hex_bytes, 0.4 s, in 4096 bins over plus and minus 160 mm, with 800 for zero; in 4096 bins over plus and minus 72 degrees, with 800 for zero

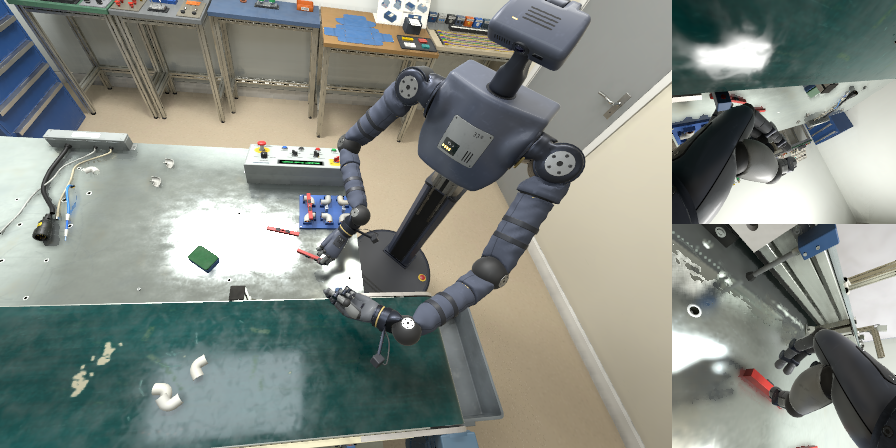R 75 961 490, -42 90 11, -40 -7 -92, 24, tips 15 27 124, 23 66 126, 7 66 125, -10 41 63, -22 40 57. L 77 745 270, -82 -35 46, 27 -93 -24, 0, tips 15 -36 125, 16 -58 126, 7 -44 74, -10 -40 66, -21 -40 59. Base. Camera 1011, 11 83 55, 99 -13 0

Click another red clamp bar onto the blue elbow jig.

7C07EB7E780B846801CD27FF8238068017E78007FA7EC8008017F78258057F880C800800800800800800FFF800800800800800800800800800800800800800800800800800800
